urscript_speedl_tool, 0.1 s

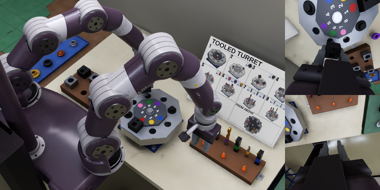R 150 1105 687, -1 100 0, 77 0 -64, 31. L -39 1208 1041, -1 100 0, -98 -1 -19, 44. Base. Camera 1362, -3 77 63, 100 4 0

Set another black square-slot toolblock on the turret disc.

speedl(in_tool([0.000, 0.000, 0.000, 0.00, 0.00, 0.00]), a=5) # right
rq_move(170) # right
speedl(in_tool([0.001, -0.011, 0.005, 0.03, -0.02, 0.14]), a=5) # left
rq_move(169) # left
set_base([0.000, 0.000, 0.00])
